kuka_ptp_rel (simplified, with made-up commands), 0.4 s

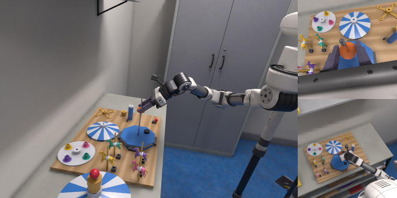R joints 79 61 -81 130 -136 76 35, 759 -75 200, 74 9 -67, 12 -99 0, 36. Torso joints 679. Base. Camera 681 696 611, 6 -91 -42, -99 -12 12

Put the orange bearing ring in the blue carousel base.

PTP_REL {A1 3.95, A2 -5.07, A3 -8.58, A4 -2.09, A5 -7.17, A6 -5.73, A7 -2.18}
GRIP(33.9)
